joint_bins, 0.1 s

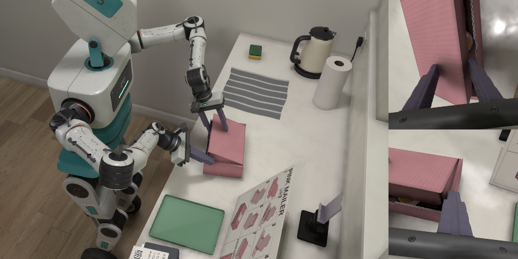R joints 110 39 -124 134 29 -62 110, 501 -95 88, 75 23 -62, 20 -97 -11, 0. L joints 101 26 -95 107 76 -82 -4, 503 63 104, 40 -1 -92, -92 -7 -39, 56. Torso joints 393. Base. Camera 586 -985 1179, -12 68 -72, 98 21 4

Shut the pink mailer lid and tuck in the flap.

128 128 128 128 128 128 128 8 128 125 130 119 139 123 120 167 128 128 128 128
